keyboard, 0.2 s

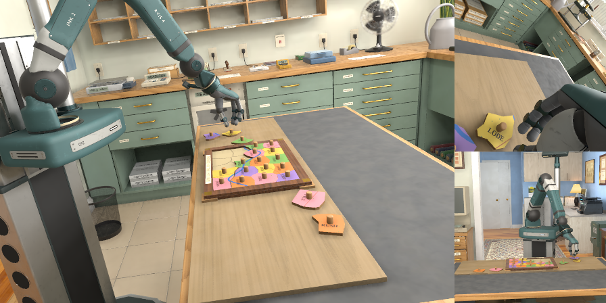R -28 314 1161, 3 100 -6, 84 1 54, 14, tips 15 32 124, 24 61 125, 6 62 125. Camera 377, -4 34 94, 99 12 0

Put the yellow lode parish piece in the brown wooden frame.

> a2 f9 w16 q2
